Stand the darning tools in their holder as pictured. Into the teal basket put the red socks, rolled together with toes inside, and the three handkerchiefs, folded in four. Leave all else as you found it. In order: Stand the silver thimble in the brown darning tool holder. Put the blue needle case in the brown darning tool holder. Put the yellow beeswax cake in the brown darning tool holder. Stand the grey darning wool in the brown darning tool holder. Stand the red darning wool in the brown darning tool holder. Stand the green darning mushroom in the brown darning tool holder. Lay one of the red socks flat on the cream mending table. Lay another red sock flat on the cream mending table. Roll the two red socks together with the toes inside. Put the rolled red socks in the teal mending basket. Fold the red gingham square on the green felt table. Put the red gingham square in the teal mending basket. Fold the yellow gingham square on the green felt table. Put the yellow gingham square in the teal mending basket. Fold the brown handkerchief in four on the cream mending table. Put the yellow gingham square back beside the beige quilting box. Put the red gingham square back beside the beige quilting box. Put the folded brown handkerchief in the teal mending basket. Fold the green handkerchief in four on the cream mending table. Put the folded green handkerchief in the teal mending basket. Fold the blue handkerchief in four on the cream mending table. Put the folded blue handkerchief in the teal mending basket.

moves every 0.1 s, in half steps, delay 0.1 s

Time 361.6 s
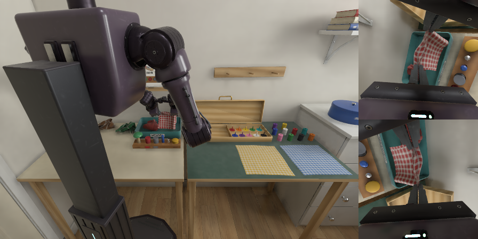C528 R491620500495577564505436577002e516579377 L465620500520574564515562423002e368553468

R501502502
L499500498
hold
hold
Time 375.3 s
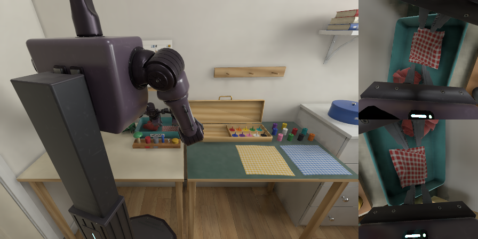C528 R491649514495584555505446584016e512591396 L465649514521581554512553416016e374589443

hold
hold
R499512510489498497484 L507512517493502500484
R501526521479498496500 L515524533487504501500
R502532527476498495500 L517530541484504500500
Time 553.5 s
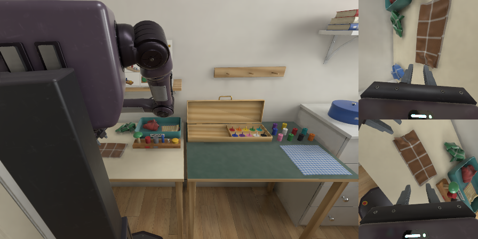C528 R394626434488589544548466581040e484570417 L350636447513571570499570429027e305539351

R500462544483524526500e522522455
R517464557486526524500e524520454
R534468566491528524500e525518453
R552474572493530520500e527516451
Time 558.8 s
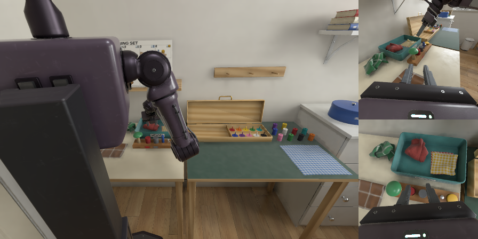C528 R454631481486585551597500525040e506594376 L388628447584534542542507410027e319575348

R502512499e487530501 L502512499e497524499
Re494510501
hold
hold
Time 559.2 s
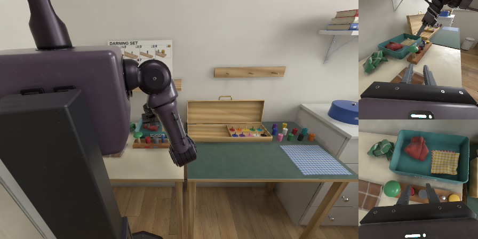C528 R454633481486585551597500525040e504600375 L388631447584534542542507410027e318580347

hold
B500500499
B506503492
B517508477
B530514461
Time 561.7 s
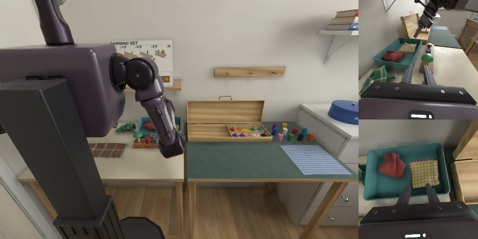C528 R472638504500585553600500499040e493600389 L398631481592534519517507402027e305580404

R509552571491500501500
R510552564486500499500
R508548558479500501500
R508546549475500501500
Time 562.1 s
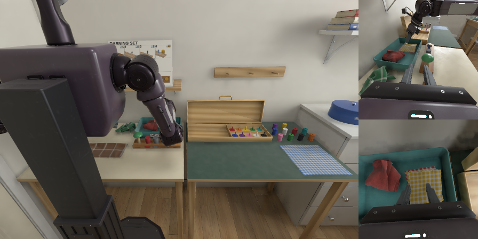C528 R475650520501589546600500499040e490598406 L398631482592534518517507402027e305580404

R504538535472500500500
R503532521474500499500
R502522511482500501500
R499512503489500502500
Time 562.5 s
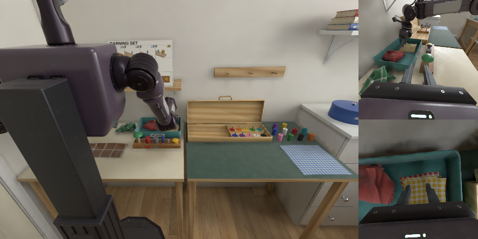C528 R476659529501596528600500499040e484592425 L398631482592534518517507402027e305579403

R502504499
R502500499497500499500
R501498497
hold
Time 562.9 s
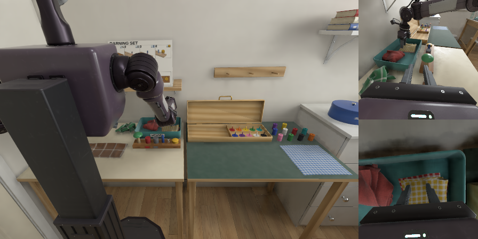C528 R476661529500598522600500499040e483589430 L398631481592534518517507402027e305579403

R499500498
R496506498
R492510498498500501500
hold
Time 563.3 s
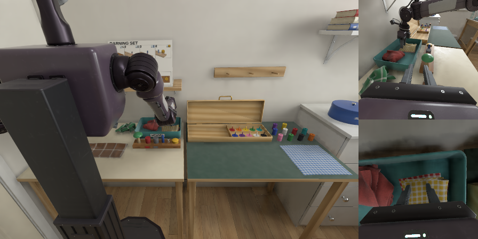C528 R475662529500598522600500499040e483589430 L398631482592534518517507402027e305579403

hold
hold
R501502497
R501504497
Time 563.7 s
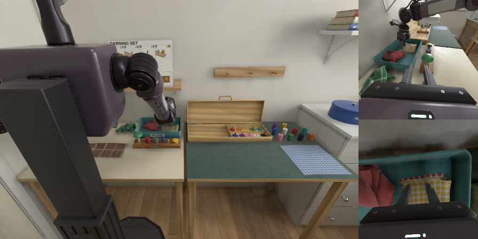C528 R474663530500598521600500499040e482589431 L398631482592534518517507402027e305579403

R501502497
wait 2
R501500497
R501502497
hold
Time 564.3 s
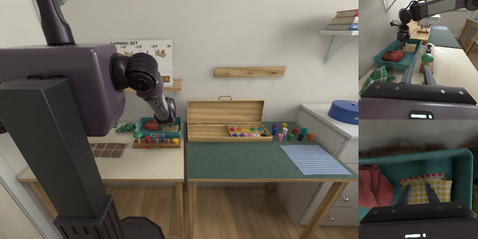C528 R474664529500598521600500499040e482589431 L398631482592534518517507402027e305579403

hold
hold
R501500497
R501502497
hold
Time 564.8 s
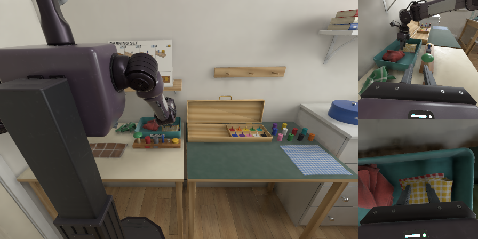C528 R474664529500598521600500499040e482589431 L398631482592534518517507402027e305579403

hold
R501500497
hold
R501500497
hold
hold
R501502497
hold
R501502497
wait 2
R501502497500500500490
R501502497500500500490
R501502497500500500490
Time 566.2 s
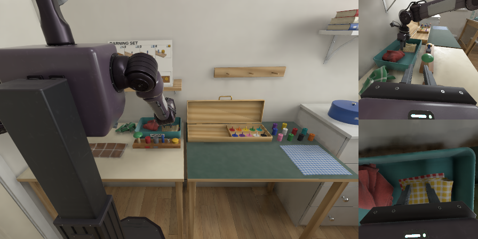C528 R474665529500598521600500499040e482588432 L398631482592534518517507402027e305579403

hold
R501502497500500500490
R501502497500500500490
R501502497500500500490
hold
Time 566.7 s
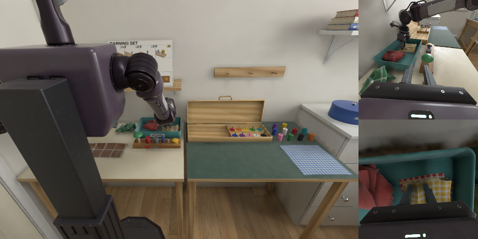C528 R474665530500598521600500499030e482588432 L398631482592534518517507402027e305580403

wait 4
R502500496500500500505
R502496496
hold
hold
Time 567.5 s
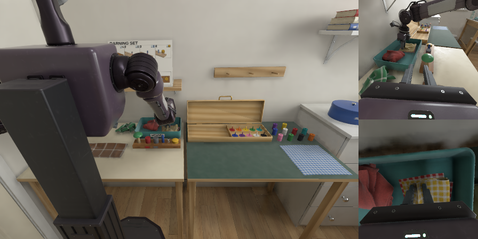C528 R474664529500598521600500499020e482589432 L398631482592534518517507402027e305580403

R501498497500500500505
R501498497500500500496
hold
hold
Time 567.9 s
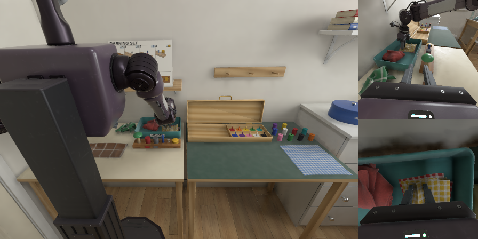C528 R474664529501598521600500499025e482589431 L398631482592534518517507402027e305579403

R499498498500500500490
hold
hold
R501498497501500502497
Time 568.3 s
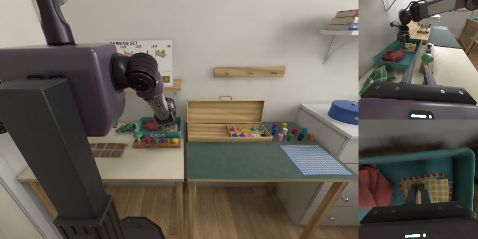C528 R474664529501598521600500499012e482588432 L398631482592534518517507402027e305579403

hold
R501498497500500500504
hold
hold
hold
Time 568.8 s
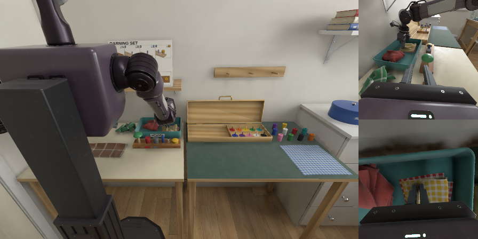C528 R474664529500598521600500499007e482589432 L398631482592534518517507402027e305579403

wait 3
R501498497500500500494
R501498497500500500494
R501498497500500500494
hold
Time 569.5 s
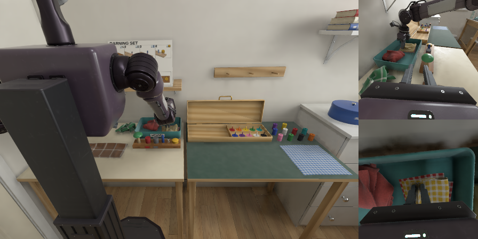C528 R474664529500598521600500499010e482589432 L398631482592534518517507402027e305579403

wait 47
R502496499
hold
R501496497
hold
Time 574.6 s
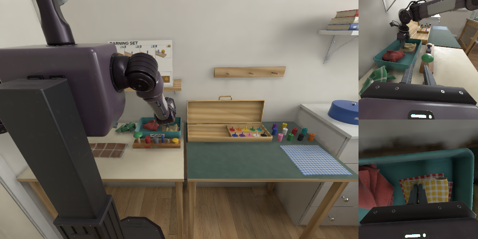C528 R474664530500598521600500499002e482588432 L398631482592534518517507402027e305579403

hold
R502488496504500500500
R501476495510500501500
R503466489517500501500
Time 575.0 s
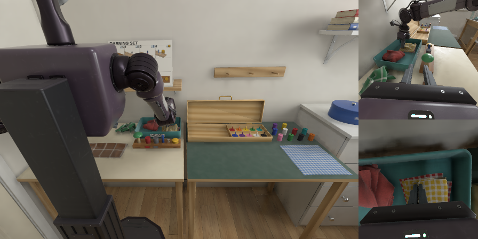C528 R474662529500597523600500499002e483589431 L398631482592534518517507402027e305579403

R504458484523500500500
R504454479530500499500
R502456480530500499500
R501474486519500500500
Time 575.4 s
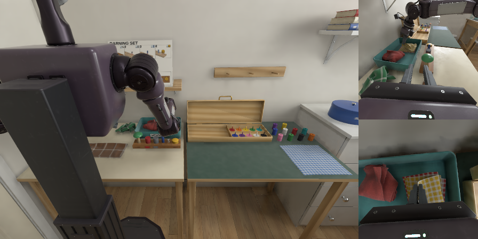C528 R475653526501591540600500499002e487595418 L398631481592534518517507402027e305579403

R501492495
hold
R500500500
hold
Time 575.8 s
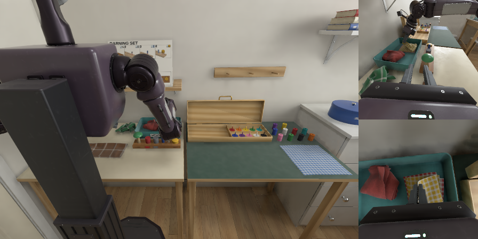C528 R475651525500589545600500499002e489597412 L398631482592534518517507402027e305580404

hold
R500498496
R500498496
hold
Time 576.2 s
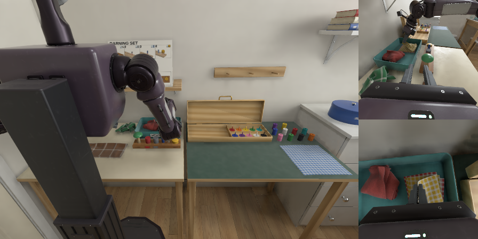C528 R475651525500589545600500499002e489597412 L398631481592534518517507402027e305579403

hold
R501468483516500500500
R501436467532500500500
R500422456537500499500e558498417
R497418455537500499500
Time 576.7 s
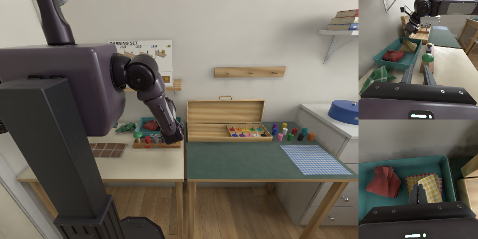C528 R475645522501583555600500499002e494598403 L398631482592534518517507402027e305579403

R493418457535500500500
R492418456534500499500
R491416454532500500500
R491416450528500500500
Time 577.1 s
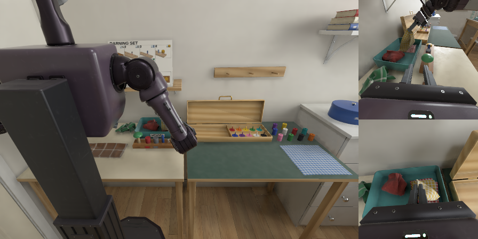C528 R473627512501566575600500499002e506594387 L398631482592534518517507402027e305580404

R492416447525500499500
R490416448525500499500
R490414452523500500500
R492414458521500499500
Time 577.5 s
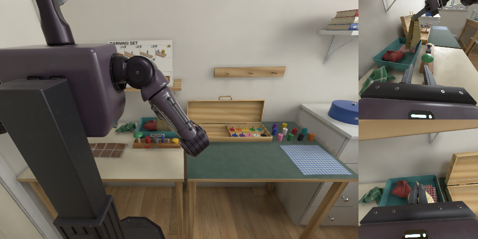C528 R471609501501550586600500499002e515587375 L398631481592534518517507402027e305580404

R493416469518500499500
R494420478516500500500
R495428487512500500500
R496438493509500499500
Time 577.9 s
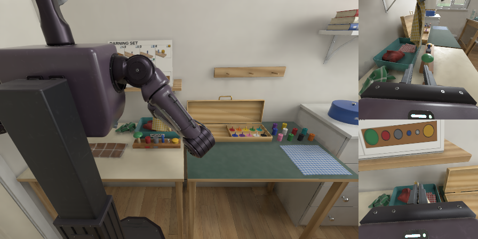C528 R469591494500538592600500499002e518583370 L398631482592534518517507402027e305580404

R500462496
hold
R501498497
hold
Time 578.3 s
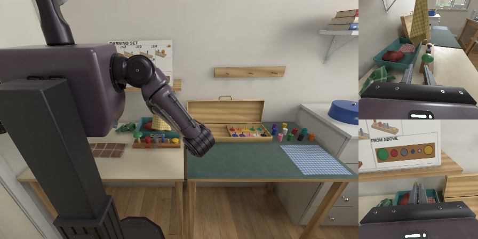C528 R469582493501535594600500499002e518584370 L398631482592534518517507402027e305580404

hold
hold
R499500498
hold
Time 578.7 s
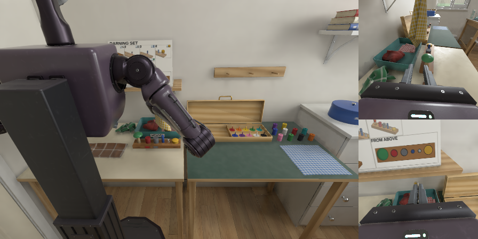C528 R469582493501535594600500499002e518584370 L398631482592534518517507402027e305580404

hold
hold
hold
R501492497e500494504 L501490497e501492502
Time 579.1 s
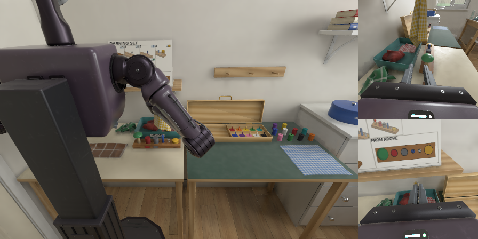C528 R469583493501535594600500499002e518584371 L398631482592534518517507402027e305580404

R501476497e500478504 L501476497e501478502
R501460497e499466505 L499462498e501464502
R501450497e499462505 L501450497e499458503
R501452497e499462505 L501450497e499460503
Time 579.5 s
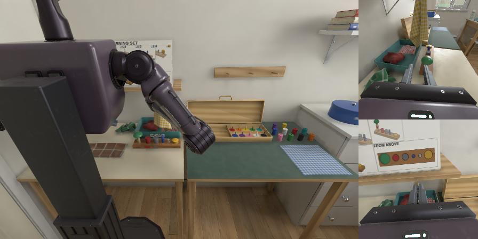C528 R469578494501535594600500499002e518579371 L398626482592534519517507402027e305575404

R501458497e499464505 L499456498e501462502
R499462498e498464504 L499462498e502464503
R499462498e499462503 L502462499e502462503
R501460497e499462503 L502460499e502462503
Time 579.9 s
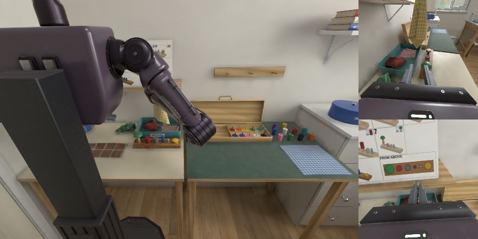C528 R469568494501535594600500499002e518571371 L398617482592534518517507402027e305566403

R501466497e498462501 L501464497e504464502
R501480497e497468499 L501480497e506472503
Re497486499 L501494497
hold
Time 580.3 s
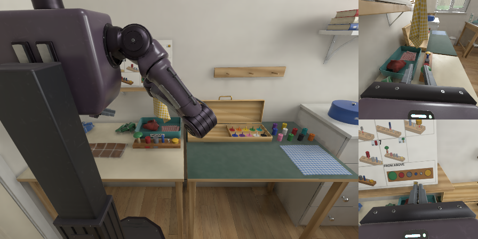C528 R469561494501535594600500499002e518563371 L398610482592534518517507402027e305559404

hold
R501496497503500501500
hold
R500498496
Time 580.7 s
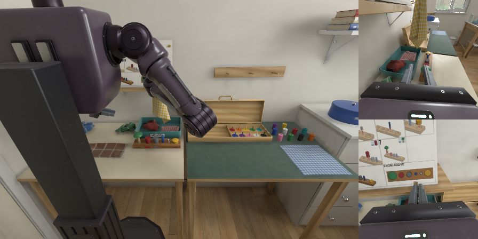C528 R469561494501534594600500499002e518563370 L398610482592534518517507402027e305558404

hold
hold
hold
hold
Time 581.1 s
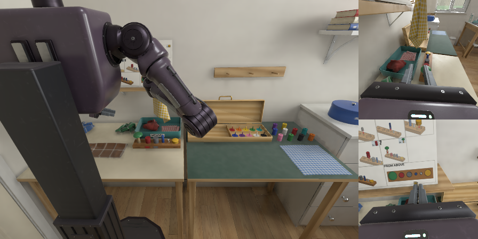C528 R469561493500534594600500499002e517563370 L398610482592534518517507402027e305558404

hold
hold
hold
hold
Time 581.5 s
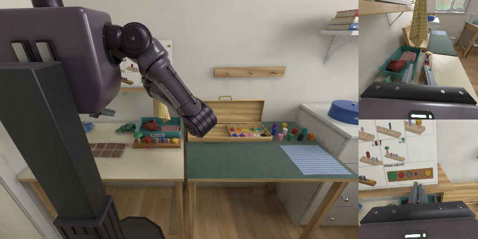C528 R469561494501534594600500499002e517563370 L398610482592534518517507402027e305558404

hold
hold
hold
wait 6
B497500500
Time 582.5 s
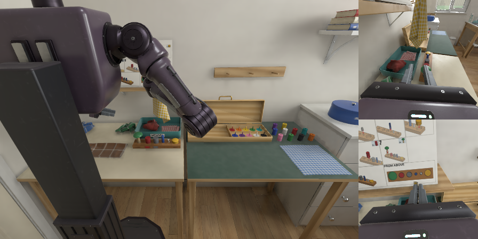C528 R469561494501534594600500499002e517563370 L398610482592534518517507402027e305558404

B487499500
B473497500
B460495500
B449495501
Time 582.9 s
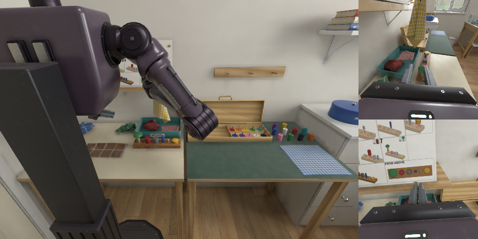C528 R469562487501534594600500499002e518562364 L399610475592534518517506402027e306558398

B443494501
B442494500
B445495500
B453496500
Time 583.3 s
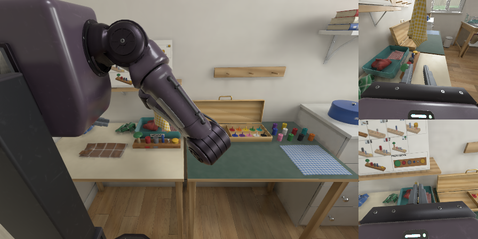C528 R471561459500534594600500500002e520562340 L401609448592534519517507402027e308558374

B464496500
B477497500
hold
hold
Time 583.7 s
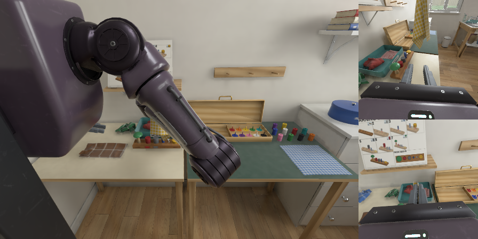C528 R473561446500534594600500500002e521563325 L402609434592534519517507402027e309559358

hold
hold
hold
hold
